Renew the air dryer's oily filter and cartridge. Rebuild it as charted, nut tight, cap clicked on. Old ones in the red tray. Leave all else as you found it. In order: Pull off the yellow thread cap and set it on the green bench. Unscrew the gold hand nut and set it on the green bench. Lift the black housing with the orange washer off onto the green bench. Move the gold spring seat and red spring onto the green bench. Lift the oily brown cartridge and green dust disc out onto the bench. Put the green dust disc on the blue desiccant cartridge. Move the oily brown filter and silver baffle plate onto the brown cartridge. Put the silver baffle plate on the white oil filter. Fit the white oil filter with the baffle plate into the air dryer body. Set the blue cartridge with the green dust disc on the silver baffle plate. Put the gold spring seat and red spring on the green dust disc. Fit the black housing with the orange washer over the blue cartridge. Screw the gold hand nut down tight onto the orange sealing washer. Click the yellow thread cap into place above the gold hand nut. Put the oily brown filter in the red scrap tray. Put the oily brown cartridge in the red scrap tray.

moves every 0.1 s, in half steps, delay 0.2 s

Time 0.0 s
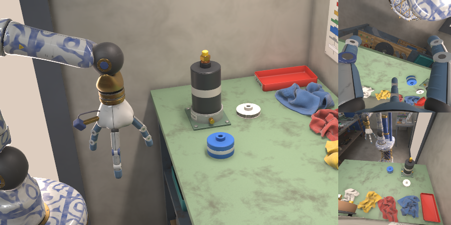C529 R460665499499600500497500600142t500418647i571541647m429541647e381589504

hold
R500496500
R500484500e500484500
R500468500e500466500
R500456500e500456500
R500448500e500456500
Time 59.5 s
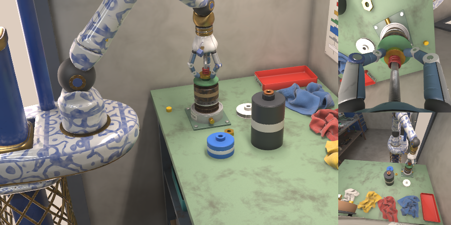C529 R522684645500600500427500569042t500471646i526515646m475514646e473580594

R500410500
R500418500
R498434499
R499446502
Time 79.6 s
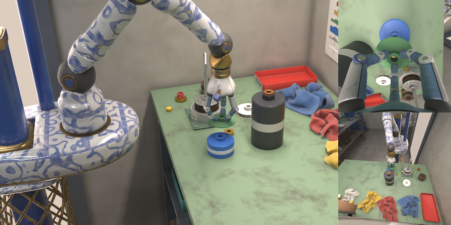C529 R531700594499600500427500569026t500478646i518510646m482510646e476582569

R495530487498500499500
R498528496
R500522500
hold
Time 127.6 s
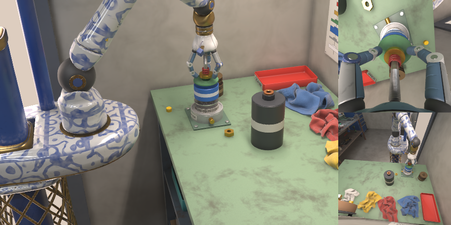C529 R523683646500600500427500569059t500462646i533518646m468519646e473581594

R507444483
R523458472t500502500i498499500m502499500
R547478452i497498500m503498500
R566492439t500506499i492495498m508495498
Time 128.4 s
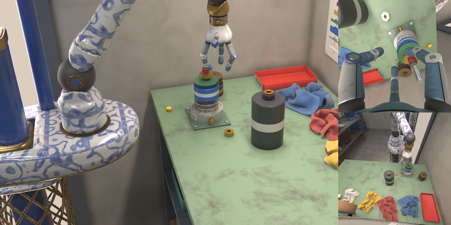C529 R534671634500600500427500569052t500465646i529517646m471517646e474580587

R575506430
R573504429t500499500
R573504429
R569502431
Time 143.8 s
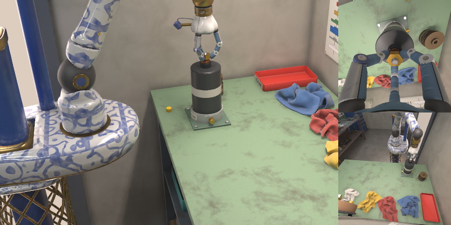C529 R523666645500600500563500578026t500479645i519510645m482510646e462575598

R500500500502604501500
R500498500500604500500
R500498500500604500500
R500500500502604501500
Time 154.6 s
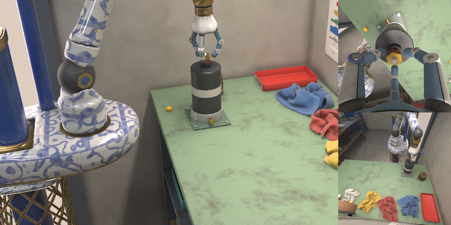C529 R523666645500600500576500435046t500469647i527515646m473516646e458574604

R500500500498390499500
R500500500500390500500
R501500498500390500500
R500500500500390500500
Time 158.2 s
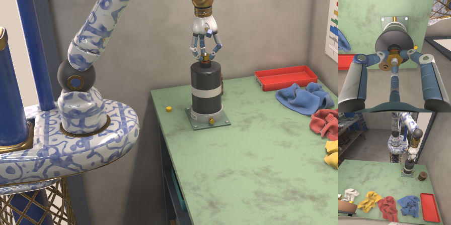C529 R522667645500600500411500546027t500478646i518511645m481511646e469577590

R500496500500604500500
R501496498502604501500
R501496498502604501500
R501496498500604500500
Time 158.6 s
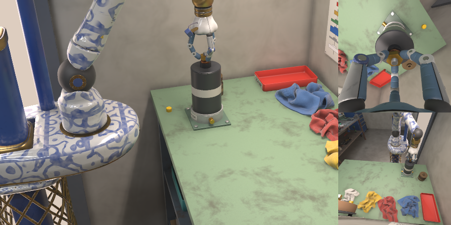C529 R522667645500600500470500595027t500479646i518511645m481511646e466576593

R500496500500604500500
R500496500500604500500
R501496498500606500500
R501496498500606500500
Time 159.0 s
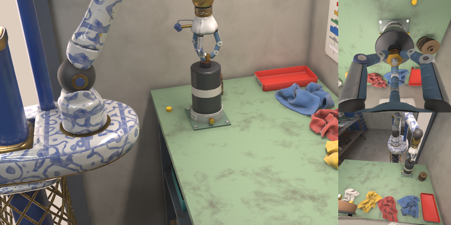C529 R522667645500600500546500589027t500479646i518511645m482511646e464575597

R500496497501604498500
R500496497503604500500
R500496497502604501500
R500496497500604500500m516487490
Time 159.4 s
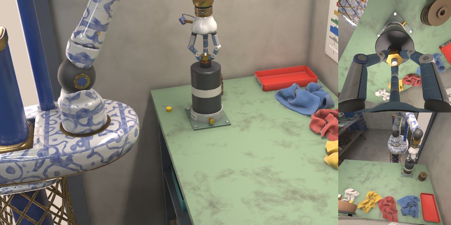C529 R523667645500600500595500530027t500478646i519510645m482511645e461575600

R498496499500604500500
R498496499500604500500
R498496499502604501500
R498496499500606500500
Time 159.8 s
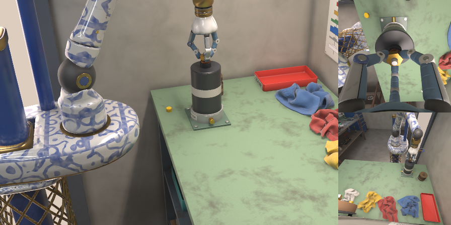C529 R523667645500600500593500463027t500478646i519510645m482511645e459574603

R498496499500606500500
R498496499500604500500
R498496499500604500500
R500496500500604500500t500510496i489493495m511491494
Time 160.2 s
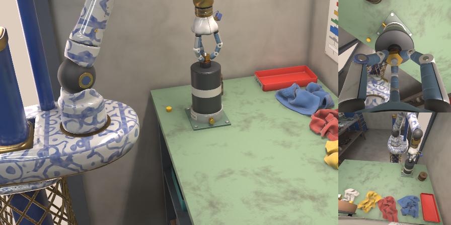C529 R523667645500600500529500404027t500478646i518510645m481511645e458575606

R500496500500604500500t500503499i497498499m503497499
R498496499500594500500t500499500i501500500m500501500
R500496500500556500500t500499500i501501500m499501500
R500498500500520500500t500498499i501501499m499501499
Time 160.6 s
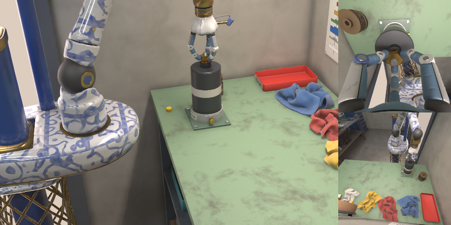C529 R523667645500600500463500407027t500478646i518511645m481511646e456575609

Rt500498499i501501499m498500499
Rt500494500i505503500m495502500
Ri506504501m494502501
hold
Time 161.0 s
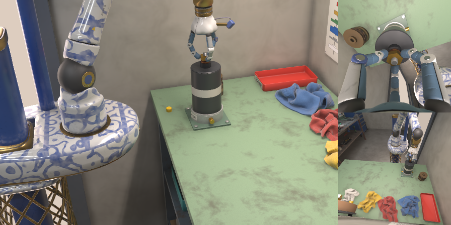C529 R523667645500600500433500426033t500475646i521511645m479513646e455575610

R500498500500474500500t500498501
R500498500500430500500m499501500
R500500500500400500500t500499500
R500500500500392500500
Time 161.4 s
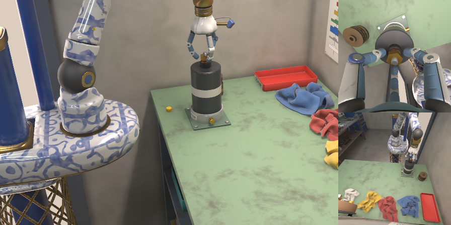C529 R523667645500600500438500421044t500470646i526515646m474515646e455575609

R498500499500390500500
R500498497500388500500
R501498498500390500500
R500500500500390500500
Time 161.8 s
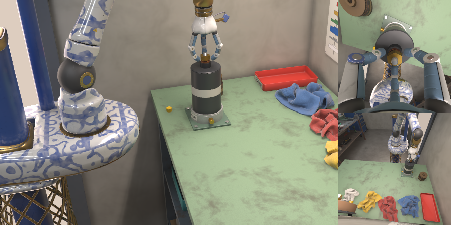C529 R522667645500600500512500401045t500469646i526515646m474515646e457575606

R500500500500390497500
R500500500501390498500
R500500500500388500500
R501500498498388499500
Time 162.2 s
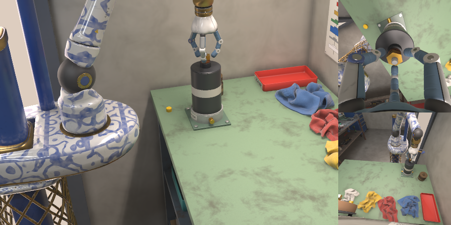C529 R522667645500600500575500434045t500469646i526515646m474515646e459574603

R501500498498390499500
R500498500500390500500
R500500500500390500500
R500500500498390499500
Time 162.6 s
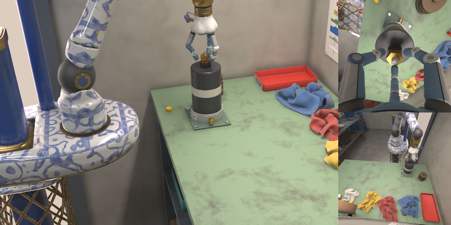C529 R523667645501600500598500522045t500469646i526515646m474515646e461574600

R500500500498390499500
R500500500500390500500
R500500500499388502500
R500498500498388499500
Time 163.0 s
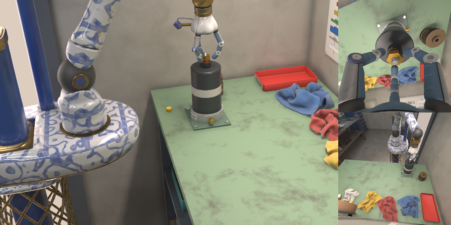C529 R523667645501600500550500587045t500469646i527515646m474515646e463575597

R500498500498390499500
R498500499500390500500e516506477
R500500500500390500500
R501500498500390500500
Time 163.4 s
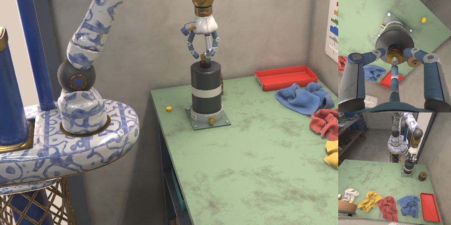C529 R523666645500600500469500595045t500469646i527515646m474515646e466575594

R500500500498390499500
R500500500498390499500
R500500500500410500500t500505500i496498500m504497500
R500500500500450500500t500511500i491495500m509495500
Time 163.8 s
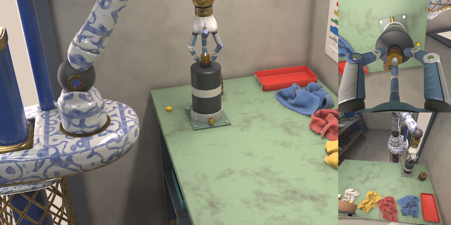C529 R523667645500600500409500542045t500469646i527515646m474515646e469577589

R498502499500480500500t500512500i491495500m510494500
Rt500501500i499499500m502499500
Rt500505497i493496497m508496496
R500500500t500511494i487493493m515492492
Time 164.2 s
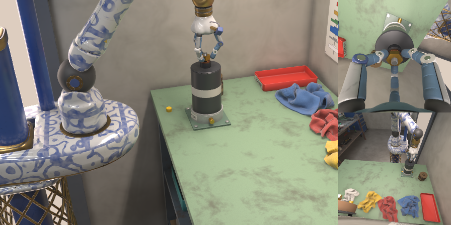C529 R522667645500600500400500498030t500477647i520512646m480512647e471578587

Rt500513495i485491493m516491492
R500498500500524500500t500510496i489493495m513492494
R500498500500564500500
R500498500503594500500
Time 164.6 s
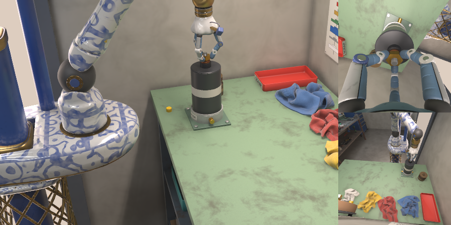C529 R522667645500600500400500498027t500479645i518511645m481511646e471578587

R500498500503604500500t500510496i487493494m513491493
R500498500500604500500t500512495i485492492m515490492
R500498500499604502500t500513494i483491491m517489490
R500498500500604500500t500514494i482491491m518488490
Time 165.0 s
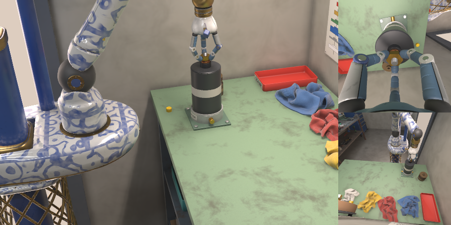C529 R522667645500600501412500547027t500479646i519510645m481512646e468577590

R500498500500602500500
R501498498502604501500m517488490
R501498498502604501500
R500498500500604500500
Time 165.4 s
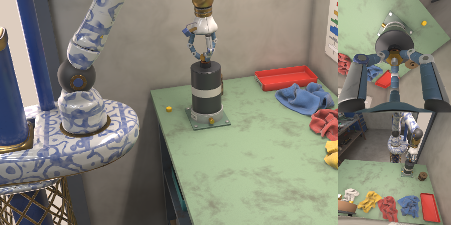C529 R522667645500600500471500596026t500479646i518510645m482511646e466576594

R500498500500604500500
R501498498500604500500
R501498498500604500500
R501498498500604500500
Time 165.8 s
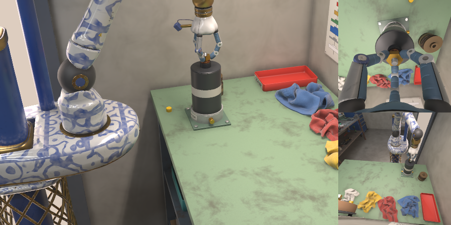C529 R522667645500600500555500584026t500479646i518510645m482511646e463575597

R501498498502604501500
R500498497503604500500
R498498499500604500500
R500498500500604500500
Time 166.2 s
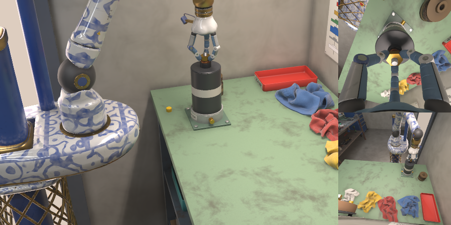C529 R523667645500600500595501530026t500479646i519510645m482511646e462575600

R500498500500604500500i481491490m516487491
R498498499500604500500
R500498497500604500500
R500498497500602500500
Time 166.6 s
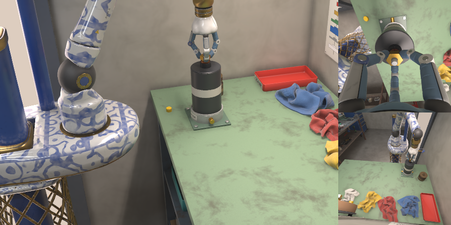C529 R523667645500600500584500446026t500479646i518510645m482511646e459575603

R498498499500602500500
R498498499502604501500
R498498499502604501500
R498498499500604500500t500507497i491495496m509494496
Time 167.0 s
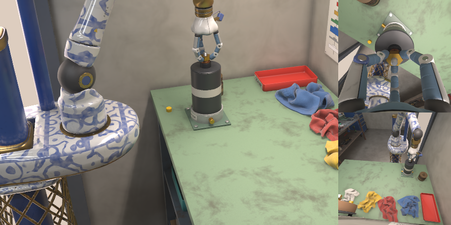C529 R523667645500600500531500405026t500479646i518510645m481510646e457575606

R500498500500604500500t500501500i500500501m501500500
R500498500500580500500t500499500i501501500m499501500
R500498500500540500500t500499500i501501500
Rt500498499i501501499m498500499
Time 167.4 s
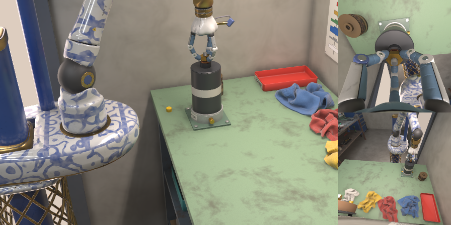C529 R523667645500600500447500415028t500478646i519510646m481511646e455575609

Rt500497499i502502499m498500499
Rt500493500i506504500m493503500
Rm494503501
Ri505503501
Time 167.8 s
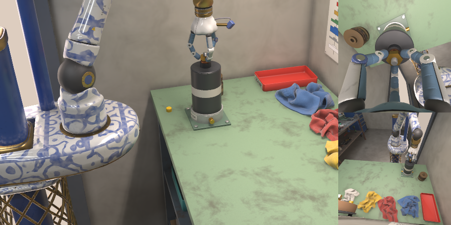C529 R523667645500600500432500426032t500475646i521511646m479512646e455575610

R500500500500488500500
R500500500500448500500
R500500500500410500500
R498498499498394499500
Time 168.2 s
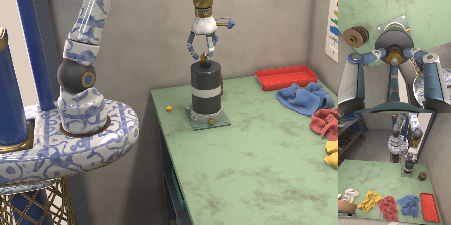C529 R523667645500600500434500425044t500470646i526515646m473515647e455575610

R498498499498390499500
R500500500500390500500
R502500501500390500500
R501500498500390500500
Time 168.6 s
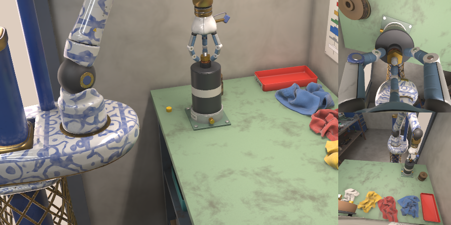C529 R522667645500600500504500400045t500469646i527515646m473515647e457575607

R498500499500390500500
R500500500500390500500
R500498500498390499500
R500500500498388499500
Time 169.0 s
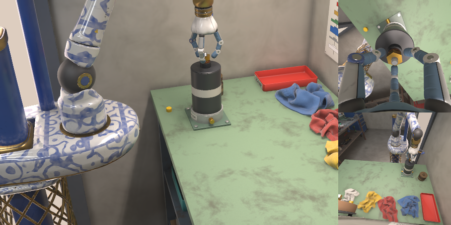C529 R522667645500600500576500435045t500469646i527515646m473515647e459575604

R500500500500388500500
R500500500500390500500
R500500500500390500500
R500500500500390500500
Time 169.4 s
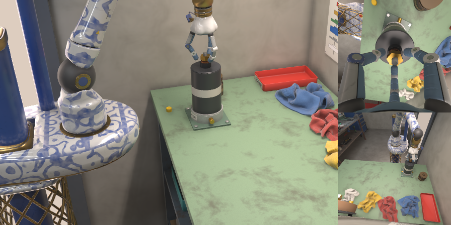C529 R522667645500600500599500513045t500469646i527515646m473515647e461575601

R501500498498390499500
R501498498498390499500
R500498500500390500500
R500500500500390500500
